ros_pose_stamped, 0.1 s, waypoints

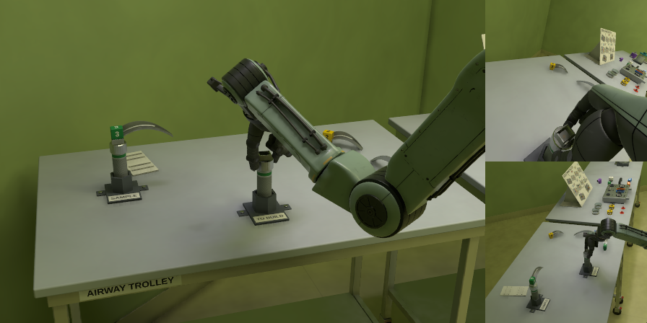R 671 133 130, 24 9 -97, 32 -95 0, 24, tips 19 27 148, 20 86 150, 8 54 76, -14 52 68. Base. Camera -489 646 697, 85 -34 -41, -37 -93 -1
pose: {position: {x: 0.6714, y: 0.1330, z: 0.1296}, orientation: {x: -0.979, y: -0.160, z: -0.126, w: 0.023}}
gripper: {position: 0.0235}
thumb: {thumb_x: 0.0189, thumb_y: 0.0271, thumb_z: 0.1484}
index: {index_x: 0.0197, index_y: 0.0855, index_z: 0.1501}
middle: {middle_x: 0.0084, middle_y: 0.0540, middle_z: 0.0757}
ring: {ring_x: -0.0139, ring_y: 0.0521, ring_z: 0.0676}
base: {forward: 0.0000, left: 0.0000, turn_left: 0.000}

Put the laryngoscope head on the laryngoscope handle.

pose: {position: {x: 0.6728, y: 0.1313, z: 0.1302}, orientation: {x: -0.915, y: -0.389, z: -0.098, w: 0.044}}
gripper: {position: 0.0284}
thumb: {thumb_x: 0.0189, thumb_y: 0.0235, thumb_z: 0.1484}
index: {index_x: 0.0192, index_y: 0.0893, index_z: 0.1501}
middle: {middle_x: 0.0084, middle_y: 0.0518, middle_z: 0.0858}
ring: {ring_x: -0.0138, ring_y: 0.0507, ring_z: 0.0746}
base: {forward: -0.0004, left: 0.0000, turn_left: 0.001}
